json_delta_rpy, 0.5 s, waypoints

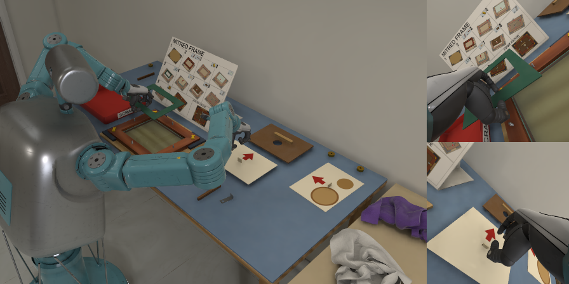R 634 -293 80, 0 1 -100, 100 0 0, 10, tips 18 29 106, 18 65 108, 6 43 74. L 536 163 81, 13 2 -99, -99 -6 -13, 15, tips 17 -25 107, 17 -66 109, 6 -44 63. Base. Camera -266 -1117 973, 56 59 -58, 73 -68 0

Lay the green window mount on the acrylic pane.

{"right": {"position": {"x": -0.1, "y": 0.2, "z": 0.1}, "thumb": {"thumb_x": -0.1, "thumb_y": -0.1, "thumb_z": 0.0}, "index": {"index_x": -0.1, "index_y": 0.1, "index_z": 0.1}, "middle": {"middle_x": 0.0, "middle_y": 0.4, "middle_z": 0.1}}, "left": {"position": {"x": -2.7, "y": -74.5, "z": -0.3}, "rotation": {"roll": -0.1, "pitch": -0.3, "yaw": -1.4}, "grip": 0.00, "thumb": {"thumb_x": -1.0, "thumb_y": -2.0, "thumb_z": -2.0}, "index": {"index_x": 1.0, "index_y": 7.0, "index_z": -4.0}, "middle": {"middle_x": 0.0, "middle_y": -1.0, "middle_z": -1.0}}, "base": {"forward": -0.2, "left": 0.0, "turn_left": 0.0}}
